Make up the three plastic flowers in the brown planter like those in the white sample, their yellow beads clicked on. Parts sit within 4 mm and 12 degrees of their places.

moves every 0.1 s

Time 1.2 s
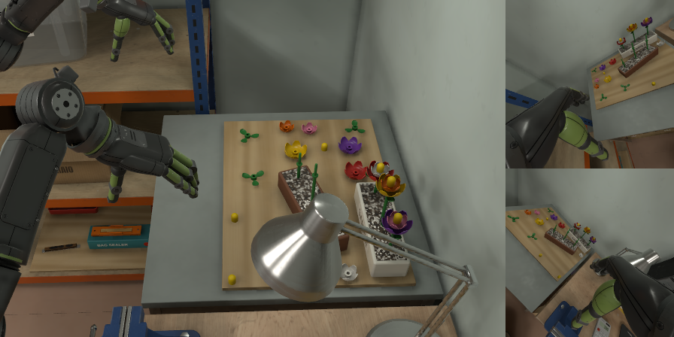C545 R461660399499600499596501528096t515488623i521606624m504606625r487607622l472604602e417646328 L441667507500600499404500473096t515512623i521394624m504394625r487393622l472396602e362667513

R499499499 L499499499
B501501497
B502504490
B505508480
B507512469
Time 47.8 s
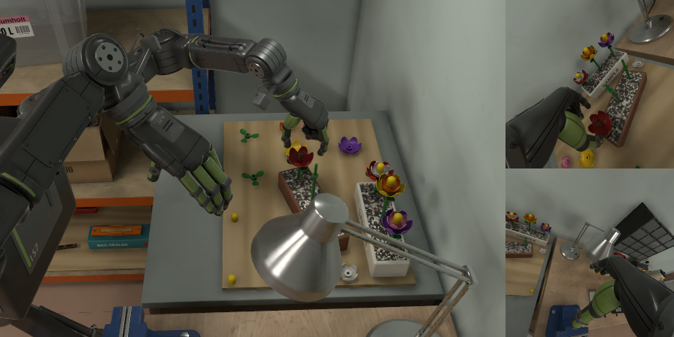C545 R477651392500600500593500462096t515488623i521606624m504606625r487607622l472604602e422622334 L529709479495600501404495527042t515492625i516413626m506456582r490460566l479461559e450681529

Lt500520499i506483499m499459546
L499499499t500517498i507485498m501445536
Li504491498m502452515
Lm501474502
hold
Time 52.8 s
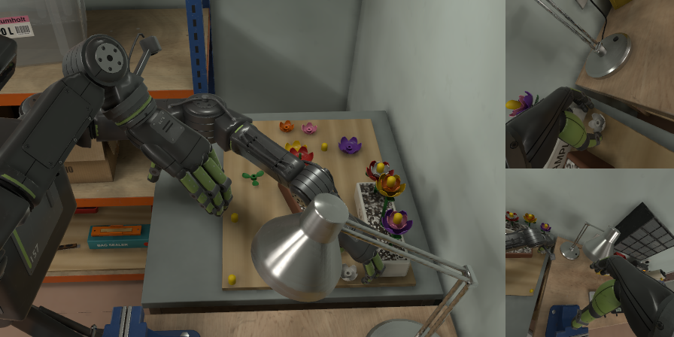C545 R477651392500600500593500462096t515488623i521606624m504606625r487607622l472604602e422622334 L552739420507599512415500553049t515485624i524421625m506420625r490460567l479461559e475692482

L499499500
hold
Lt500488500i500512500m501512500
hold
Lt500488500i500513500m500513500
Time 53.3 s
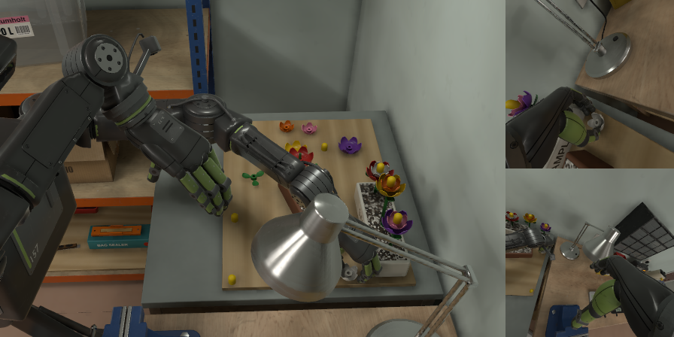C545 R477651392500600500593500462096t515488623i521606624m504606625r487607622l472604602e422622334 L552740420508599512415500553028t515475625i524432626m507431626r490460567l479461559e475692482

Lt500489500i500513500m500513500
Lt500497500i500501500m500505500
Lt502496498i499502498m500499498r500500498l500500499
Lt501492498i499506498m500503498r500500497l500500497
Li499507499r500500497
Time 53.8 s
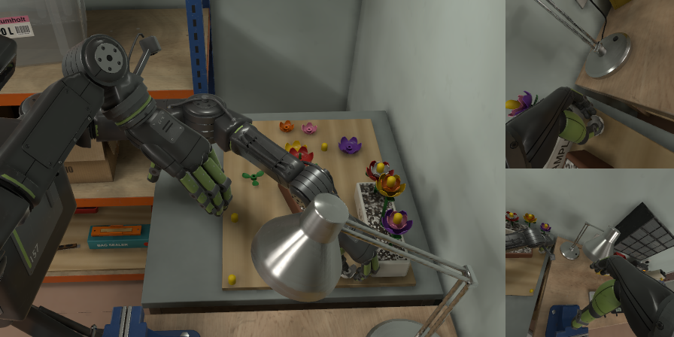C545 R477651392500600500593500462096t515488623i521606624m504606625r487607622l472604602e422622334 L552740420508599512415500553011t515466623i524440625m507440624r490460564l479461557e475692482

Lt500498501i500503501m500503501r500500501l500500502
Lt500499501i500501501m500502501
Lt500503501i500499501m500499501
Lt500496499i500503499m500502499r500500499l501500499
Lt500498499i500501499m500500499r500500499
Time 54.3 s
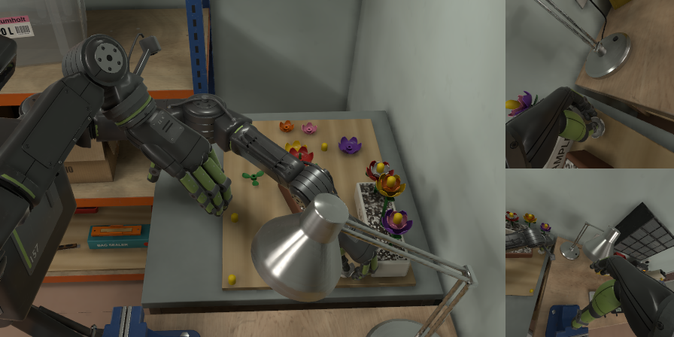C545 R477651392500600500593500462096t515488623i521606624m504606625r487607622l472604602e422622334 L552740420508599512415500553006t515464624i524443625m507443625r490460565l479461559e475692482

Lt500507500i500491500m500491500l500500499
Lt500519501i500481501m500481501r500500501l500500501
Lt500521501i500480501m500481501
Li500487500
hold
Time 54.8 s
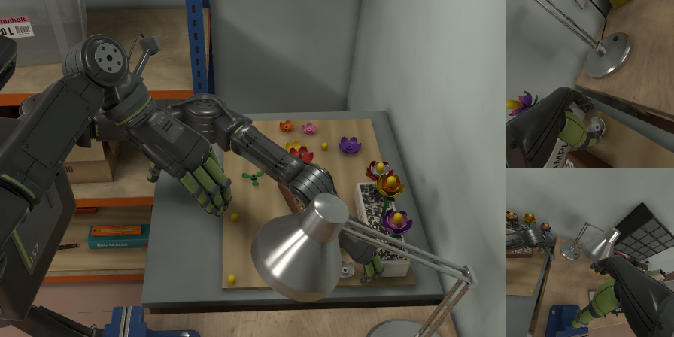C545 R477651392500600500593500462096t515488623i521606624m504606625r487607622l472604602e422622334 L552740420508599512415500553048t515485625i524422626m507422625r490460566l479461560e475692482

hold
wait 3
L499497500
L499494500500499500500
L499488500
L498483500
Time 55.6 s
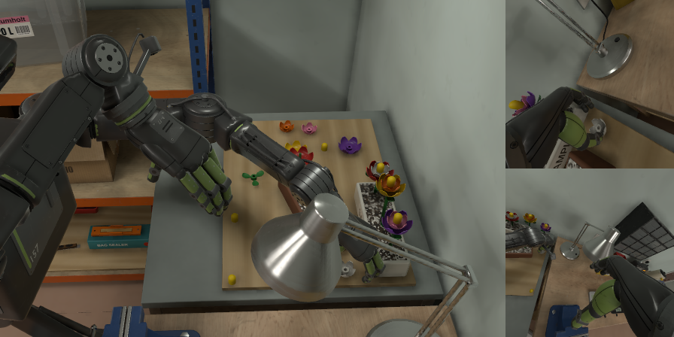C545 R477651392500600500593500462096t515488623i521606624m504606625r487607622l472604602e422622334 L552737420507599512415500552050t515486625i524421626m507421625r490460566l479461560e475691481

L498481500
L499483500
L499488500
L499494500
hold
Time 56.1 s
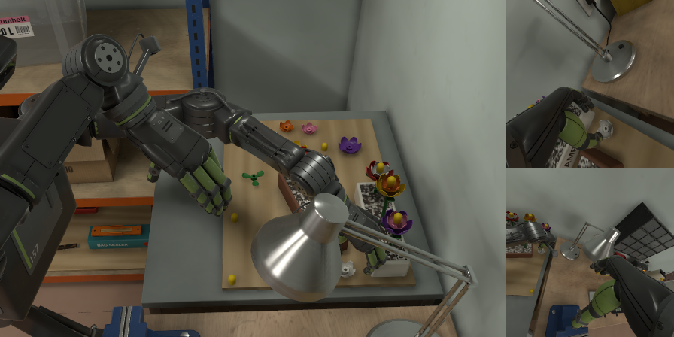C545 R477651392500600500593500462096t515488623i521606624m504606625r487607622l472604602e422622334 L552731420507599512415500552050t515486625i524421626m507421625r490460566l479461560e475688481

hold
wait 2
L498502501500498500500
L498505502500496500500
L498507503500493500500
L498508504500491500500
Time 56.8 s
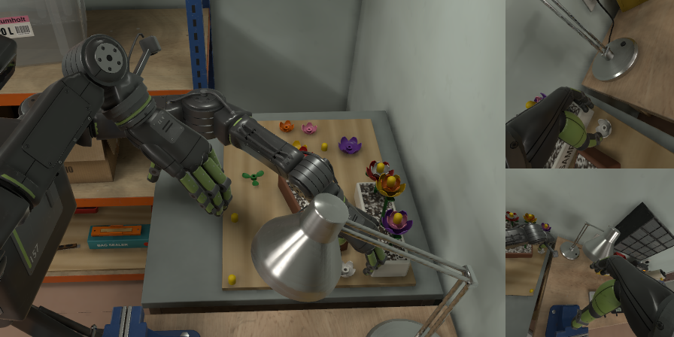C545 R477651392500600500593500462096t515488623i521606624m504606625r487607622l472604602e422622334 L552732421507599512412500547050t515486625i524421626m507421625r490460566l479461560e475689482

L497513505500491500500m499499500
L498516506500493500500e500504501
L499515505
L500511505
L500506504m498501500
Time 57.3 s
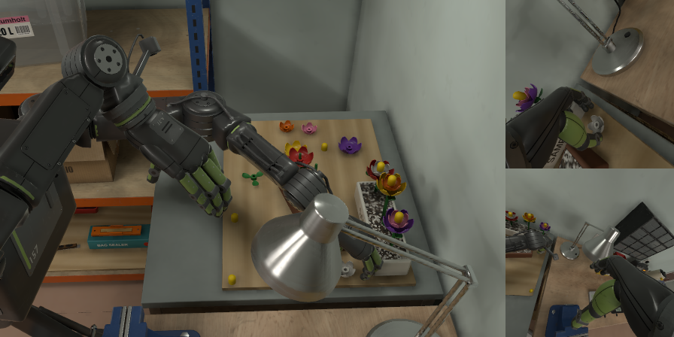C545 R477651392500600500593500462096t515488623i521606624m504606625r487607622l472604602e422622334 L551739421506599512408501540051t515486625i524421626m507420625r490460566l479461560e475691482

hold
L500501503
hold
hold
hold
hold
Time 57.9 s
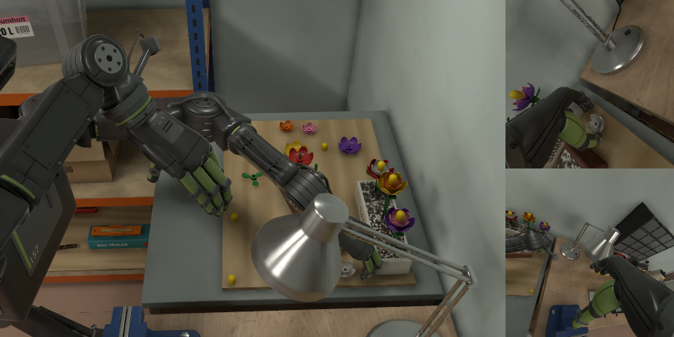C545 R477651392500600500593500462096t515488623i521606624m504606625r487607622l472604602e422622334 L551740422506599512408501539050t515486625i524421626m506420625r490460566l479461560e475692482

hold
L500500503501498500500
L500501504501498501500
L500502503m499501501
L500503503
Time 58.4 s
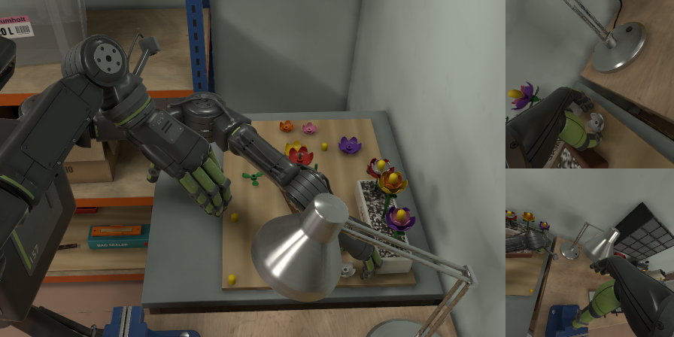C545 R477651392500600500593500462096t515488623i521606624m504606625r487607622l472604602e422622334 L551741423505599513407499538050t515486625i524421626m506421626r490460566l479461560e475692482

L500504502m499501500
L500504501
L499504501
L499499501
Lm501500500
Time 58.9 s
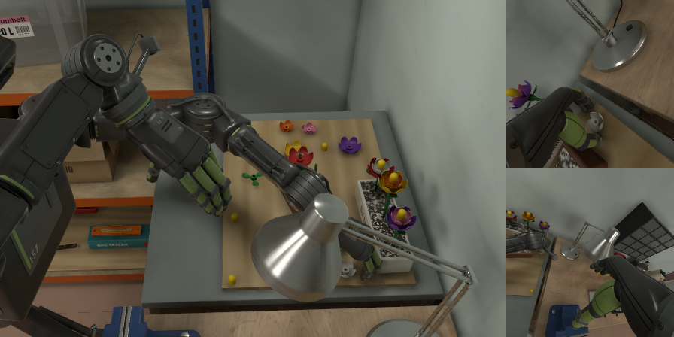C545 R477651392500600500593500462096t515488623i521606624m504606625r487607622l472604602e422622334 L551741423505599513407500538050t515486625i524421625m505421625r490460566l479461560e474692482

hold
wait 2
Lm500499500
L498498500
L498494498500500499500
L498491497500501499500
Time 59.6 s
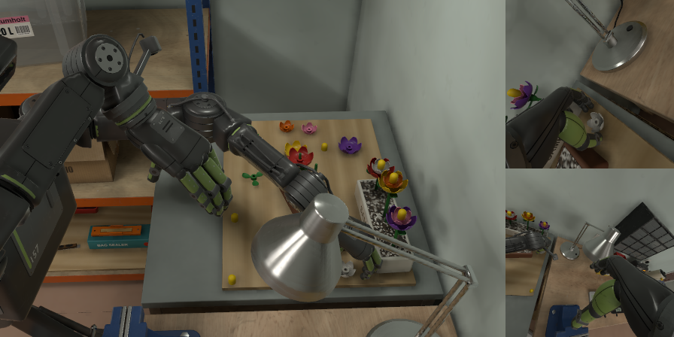C545 R477651392500600500593500462096t515488623i521606624m504606625r487607622l472604602e422622334 L551740423505599513407500538050t515486625i524421626m506421625r490460566l479461560e475692482

hold
hold
Lt500497500i500503500m500503500
Lt500488500i500512500m500512500
Lt500488500i500512500m500512500
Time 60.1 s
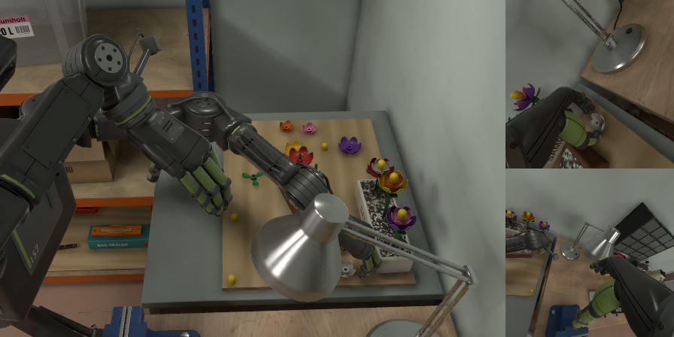C545 R477651392500600500593500462096t515488623i521606624m504606625r487607622l472604602e422622334 L551739423505599513408500538042t515482625i524425626m506425626r490460566l479461560e475691482

Lt500488500i500513500m500513500
Lt500489500i500513500m500513500
Lt500497500i500501500m500506500
Li499502499m500503500
Lt501491498i499508498m500503499r500500499l500500499
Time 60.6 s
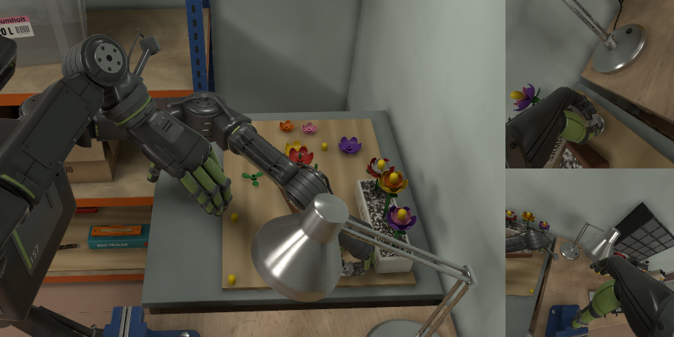C545 R477651392500600500593500462096t515488623i521606624m504606625r487607622l472604602e422622334 L551739422505599513408500538017t515471625i524437626m506441626r490460566l479461560e475691482

Lt501491498i499509499r500500497l500500497
Lt500495500i500505500m500502500r500500501l500500501
Lt500501500i500499500l500500501
Lt500497499i500501499m500502499r500499500l501500500
Lt499500500i500501500m500500499r500499500l501500500
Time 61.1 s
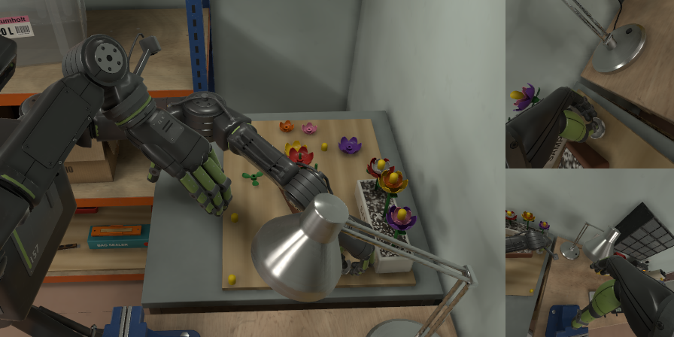C545 R477651392500600500593500462096t515488623i521606624m504606625r487607622l472604602e422622334 L551739422505599513408500538004t515464623i523444625m506444625r490460565l479461559e475691482

Lt500496499i500503500m500502499r500500499l500500499
Lr500500497l500500498
hold
Lt500502501i500498500m500498501r500500502l500500502
Lr500500502l500500502
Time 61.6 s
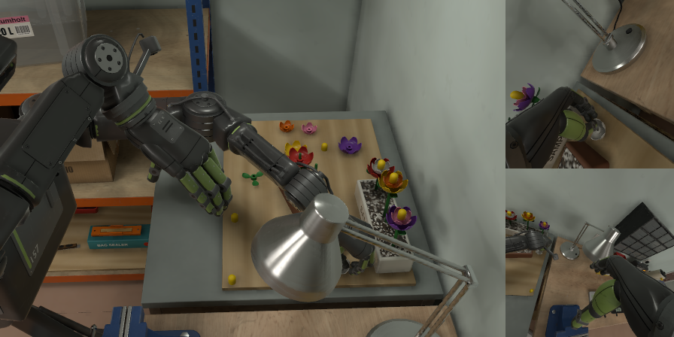C545 R477651392500600500593500462096t515488623i521606624m504606625r487607622l472604602e422622334 L551739422505599513408500538002t515462623i523445625m506445625r491460564l479461559e475691482

Lt500505501i500495500m500495501r500500502
Lt500515500i500484500m500484500r500500501l500500501
Lt500522500i500478500m500478500
hold
Li500491500
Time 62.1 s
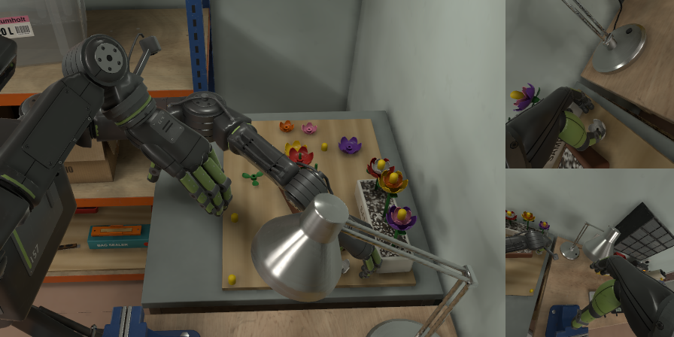C545 R477651392500600500593500462096t515488623i521606624m504606625r487607622l472604602e422622334 L551739423505599513408500538044t515483624i524423625m506423625r490460566l479461560e475691482

hold
hold
hold
hold
L499496500
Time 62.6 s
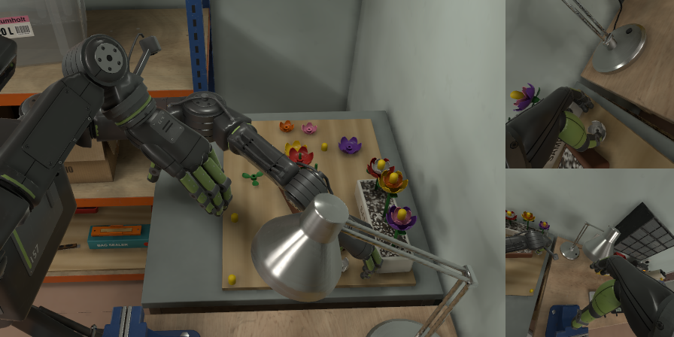C545 R477651392500600500593500462096t515488623i521606624m504606625r487607622l472604602e422622334 L551739423505599513408500538050t515486624i524421625m506421625r490460566l479461560e475691482

L499493500
L499487500499500500500
L499482500
L499480500
L498484500
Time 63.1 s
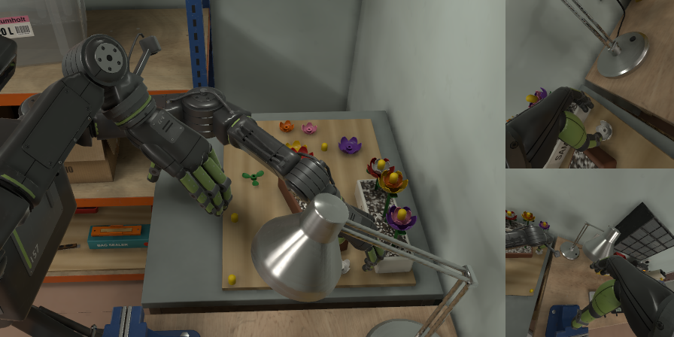C545 R477651392500600500593500462096t515488623i521606624m504606625r487607622l472604602e422622334 L551733422505599512408500538050t515486624i524421625m506421625r490460566l479461560e475689482

L498490500
L499494500
hold
L499499500
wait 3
L499499500500498500500
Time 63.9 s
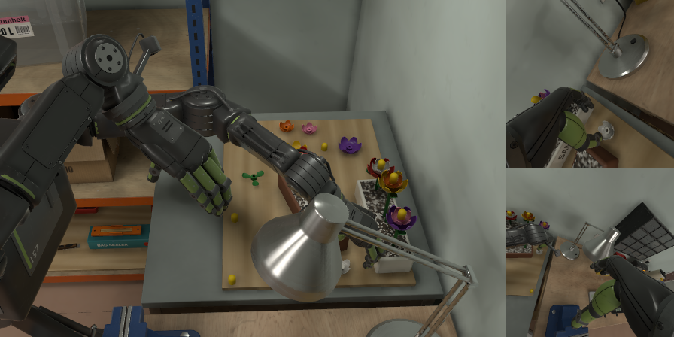C545 R477651392500600500593500462096t515488623i521606624m504606625r487607622l472604602e422622334 L551730422505599512408500538050t515486624i524421625m506421625r490460566l479461560e475687482

L499498501500495500500
L498498501500491499500
L498498502500487499500
L498498502500484500500
L498498502500482500500
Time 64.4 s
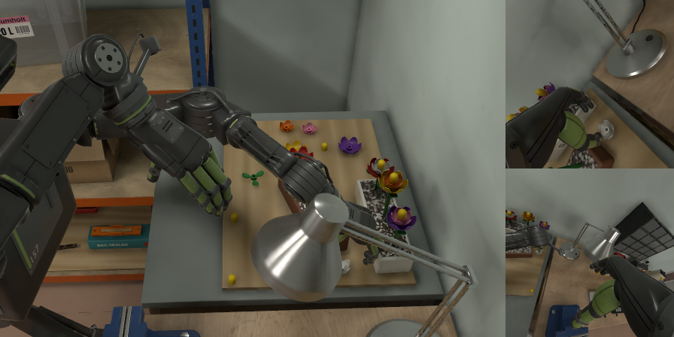C545 R477651392500600500593500462096t515488623i521606624m504606625r487607622l472604602e422622334 L551730423503599513402501520050t515486624i524421625m506421625r490460566l479461560e475687480

L497499501500481500500e502494486
L498499502501481500500
L498498501500482500500
L498498501500482500500
L498498502500482500500
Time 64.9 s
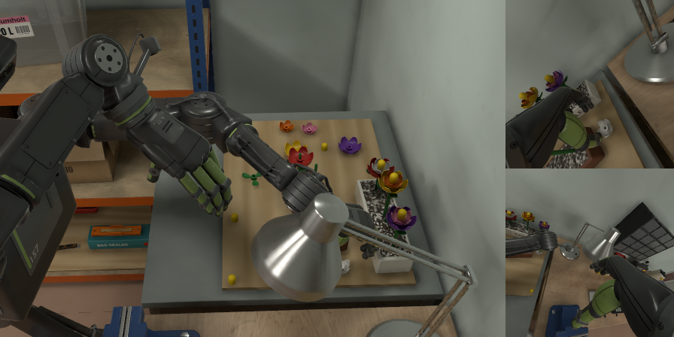C545 R477651392500600500593500462096t515488623i521606624m504606625r487607622l472604602e422622334 L550730424498599513401500486050t515486624i524421625m506421625r490460566l479461560e476685472

L498499502500481500500
L498499502501481500500
L498499502501482500500
L498499502500485500500
L498500502500488500500
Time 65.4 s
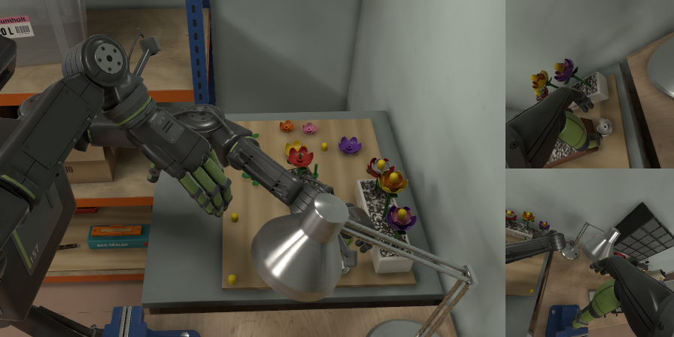C545 R477651392500600500593500462096t515488623i521606624m504606625r487607622l472604602e422622334 L549730425494599512411500454050t515486624i524421625m506421625r490460566l479461560e475685462

L498504502500492500500
L498507501
L499505502
L499501501
hold
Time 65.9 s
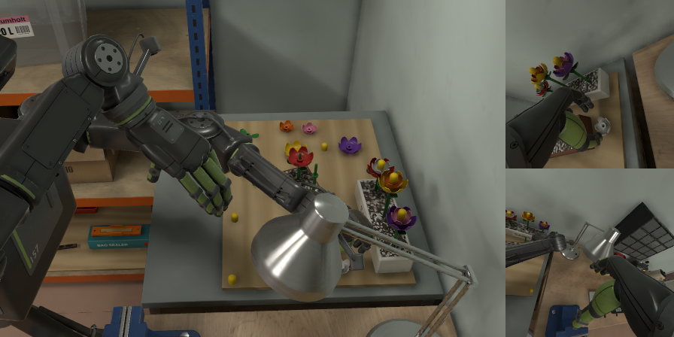C545 R477651392500600500593500462096t515488623i521606624m504606625r487607622l472604602e422622334 L549733425493599512415500448050t515486624i524421625m506421625r490460566l479461560e475686460

hold
hold
L498503501
L497509502
L497514503501499500500
L497515502
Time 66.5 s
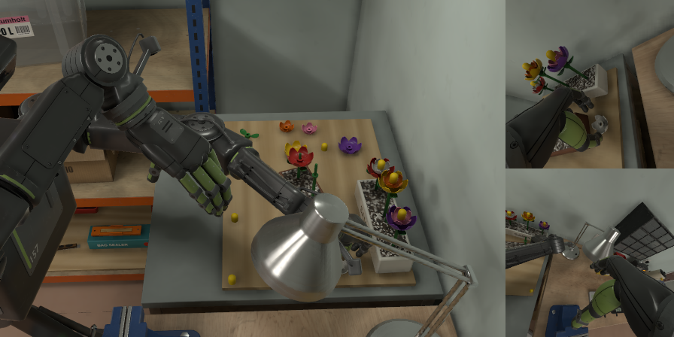C545 R477651392500600500593500462096t515488623i521606624m504606625r487607622l472604602e422622334 L549737426493599512415500447050t515486624i524421625m506421625r490460566l479461560e475688460

L498512500
L499507501
L499503501
hold
hold
Lt500493500i500506500m500506500
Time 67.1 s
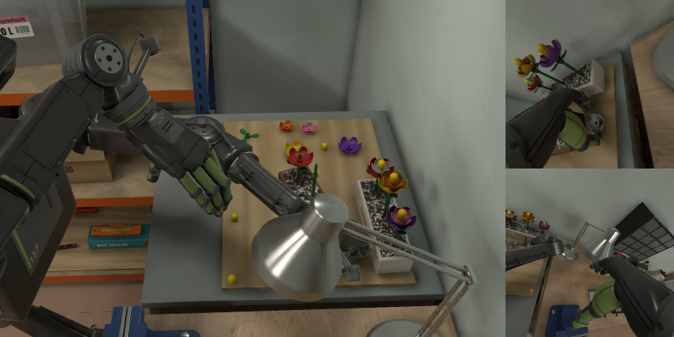C545 R477651392500600500593500462096t515488623i521606624m504606625r487607622l472604602e422622334 L548741426493599513415500447050t515486624i524421625m506421625r490460566l479461560e475690460

Lt500487500i500512500m500512500
Li500511500m500512500
Lt500490500i500511500m500512500
Lt500491500i500503500m500512500
L498499500t500494500i500497500m500505500
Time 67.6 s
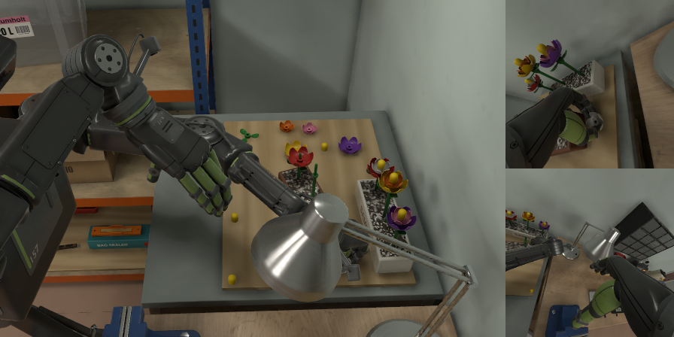C545 R477651392500600500593500462096t515488623i521606624m504606625r487607622l472604602e422622334 L548740426493599512415500447023t515473624i524434626m506436626r490460566l479461560e475690460

Lt500499499i500502499m500501499
Lt501495498i499505499m499503497r500500499l500500498
Lr500500497
Lt501494499m500503499l501500497
Li500502500m500502500r500500497
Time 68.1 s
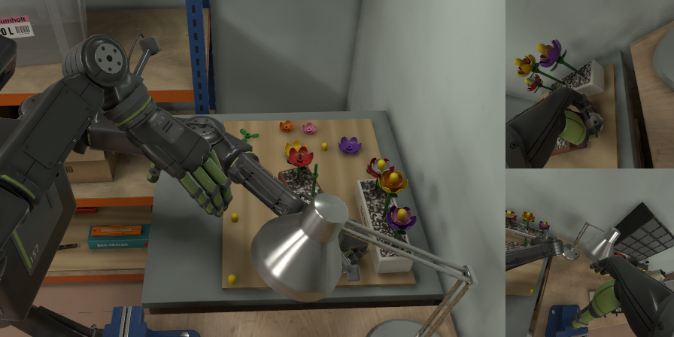C545 R477651392500600500593500462096t515488623i521606624m504606625r487607622l472604602e422622334 L548741426493599512415500447022t515474624i523435625m506438625r491460563l479461558e475690460

Lt501495499r499500497l501500498
Lr499499498l500499498
L499498500t500495499
L499495500
L499490501
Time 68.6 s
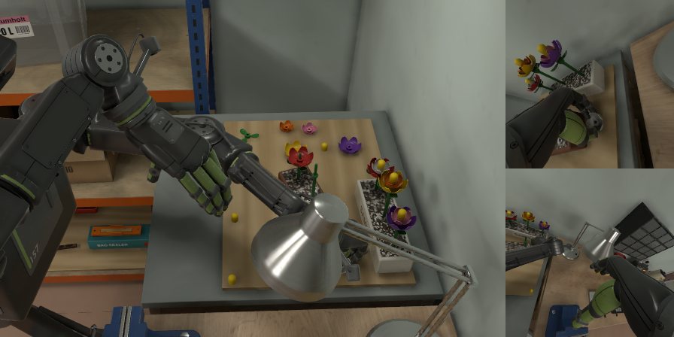C545 R477651392500600500593500462096t515488623i521606624m504606625r487607622l472604602e422622334 L548740426493599512415500447022t515474624i524435625m506438625r490459561l479460555e475690460

L499482501e500488501
L499472503500502500500
L501461508500505501500
L504453515500508503500
L505456524500512504500
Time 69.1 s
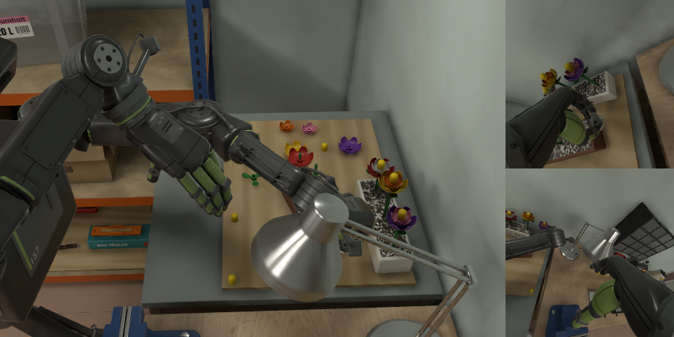C545 R477651392500600500593500462096t515488623i521606624m504606625r487607622l472604602e421623334 L549724429492599513412499453022t514474624i524435625m506438625r490459561l479460555e475681464

L505461532501515505500
L504467536501517505500
L502473536500518505500
L499477535500517505500e496489532
L495480535501517505500e494490533
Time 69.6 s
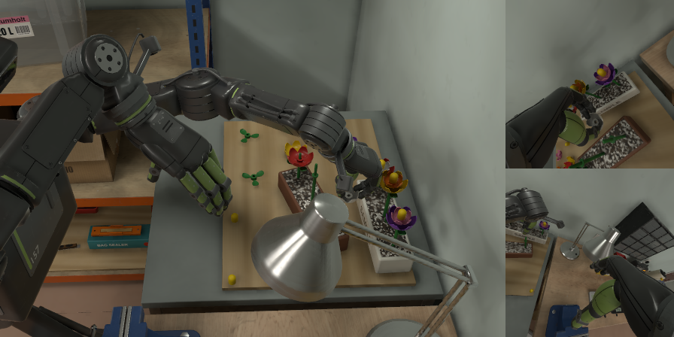C545 R477651392500600500593500462096t515488623i521606624m504606625r487607622l472604602e421622334 L551707447487598517402490482022t514474624i524435625m506438625r490459561l479460555e474674481

L491481534501518505500
L488484534501518506500
L483483533501517506500
L478484533501517505500
L472485533500517505500
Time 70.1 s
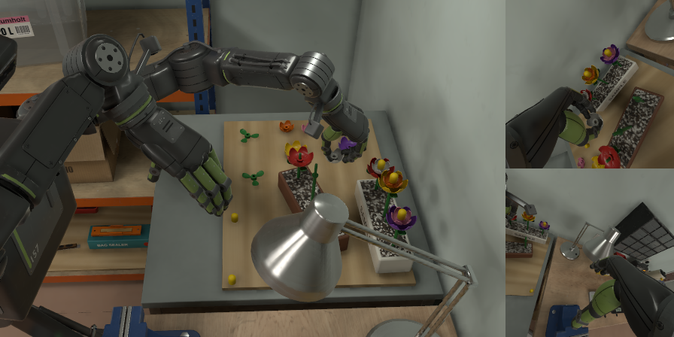C545 R477651392500600500593500462096t515488623i521606624m504606625r487607622l472604602e422622334 L545699464485596523402482511022t514474624i524435625m506438625r490459561l479460555e469671500

L467487532500517506500
L467491527501514505500t501494499m500501500
L470496521501510503500i500503499m500502499r500499499l500500499e483501528
L481503511500505502500
L492507503
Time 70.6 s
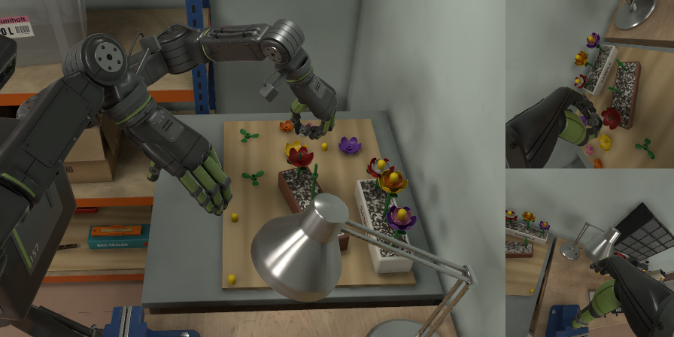C545 R477651393500600500593500462096t515488623i521606624m504606625r487607622l472604602e422622334 L528696479485595527410475535022t514474625i524435625m506438625r490458560l478460554e460672517

L498506499i499502500m500501500r500500499
Lt501495499
Lr500500501
Lr500500501
Ll501500501
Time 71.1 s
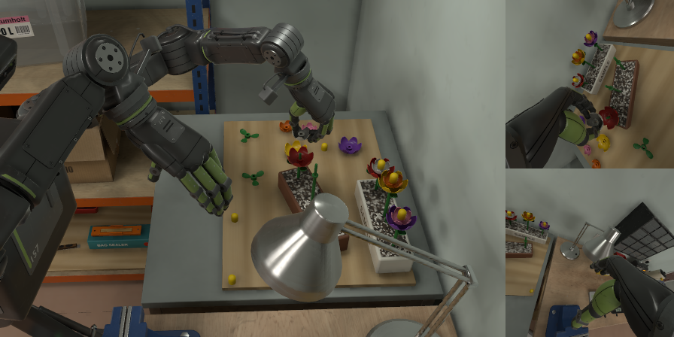C545 R477651392500600500593500462096t515488623i521606624m504606625r487607622l472604602e422622334 L528698479484595527410475535022t514473625i523435626m506438626r490458560l478460554e459673517

hold
hold
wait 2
L499499498
L499499497
L499499498
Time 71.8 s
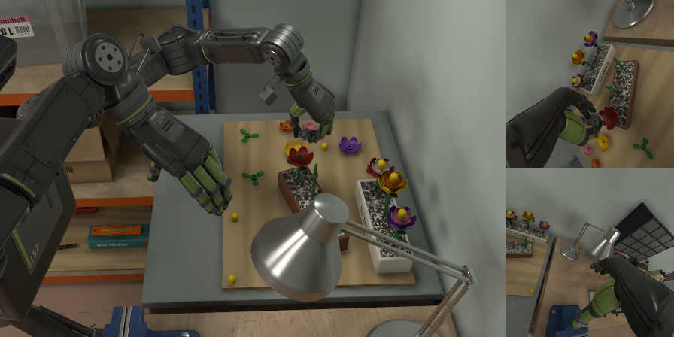C545 R477651392500600500593500462096t515488623i521606624m504606625r487607622l472604602e422622334 L528698479484595527410475535022t514473625i523435626m506438626r490458561l479460555e460673517

hold
hold
L499504499501500499500
L499510498
L499517498501500498500
L499520499501500498500
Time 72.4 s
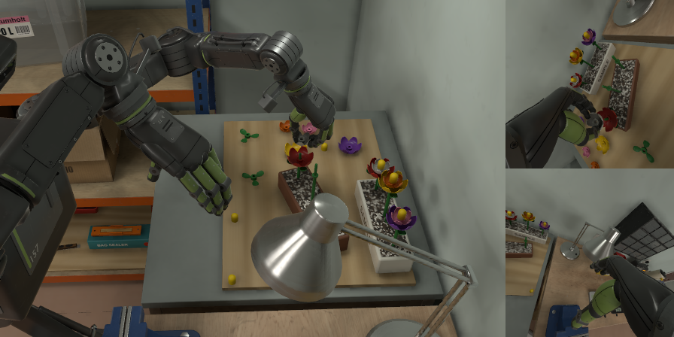C545 R477651392500600500593500462096t515488623i521606624m504606625r487607622l472604602e422622334 L529702479486595528409476535022t514473625i523435626m506438626r490458561l479460555e459675518

L499518499
L499511499
L499505499
hold
hold
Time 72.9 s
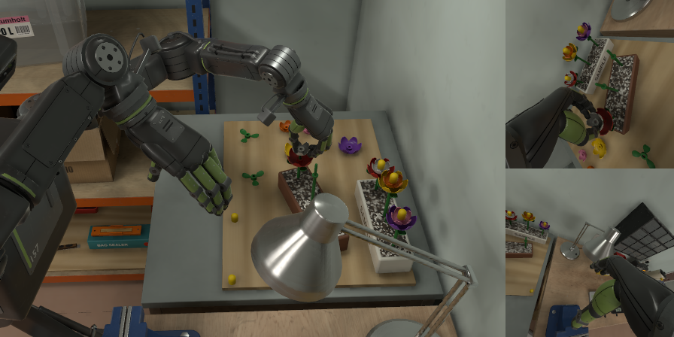C545 R477651392500600500593500462096t515488623i521606624m504606625r487607622l472604602e422622334 L529708479486595529409476535022t514473625i523435626m506438626r490458561l479460555e459678519

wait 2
L498499499
L498500499
L498501500
L498503500
L498504499500499499500
L499504500497499498500
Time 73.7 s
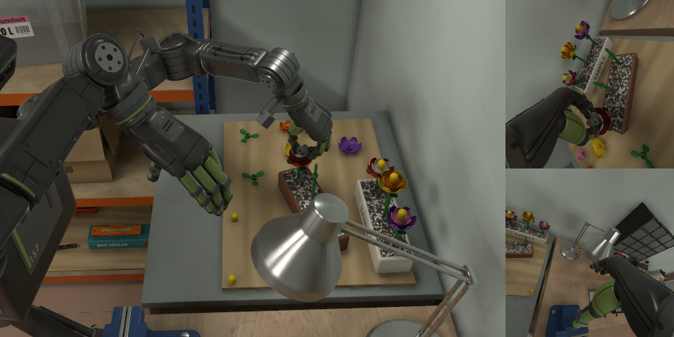C545 R477651392500600500593500462096t515488623i521606624m504606625r487607622l472604602e422622334 L528710479487595529409477534022t514473625i523435626m506438626r490458561l479460555e458679520

L498503501493500497500
L498502502491500496500
L498501502492500496500
hold
L498499499499500499500
